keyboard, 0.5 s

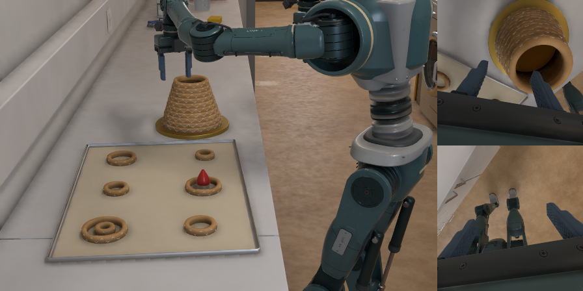R 266 468 1969, 0 100 0, 57 0 82, 110. L -136 515 1875, 0 100 -1, 93 0 37, 68. Base. Camera 689, -1 37 93, 100 1 0

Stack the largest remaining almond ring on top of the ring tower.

L> a20 r5 s110 z42
